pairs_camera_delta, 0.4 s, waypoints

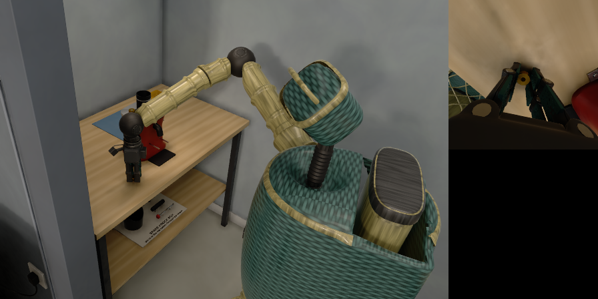R -351 100 1487, -10 82 57, -5 -57 82, 22. Base. Camera 991, 10 -81 -57

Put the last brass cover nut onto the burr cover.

position x=+12 y=-98 z=-57 rotation rx=+2.7 ry=-20.9 rz=-14.2 grip=-8 | base forward=+0 left=+0 turn_left=+0.0
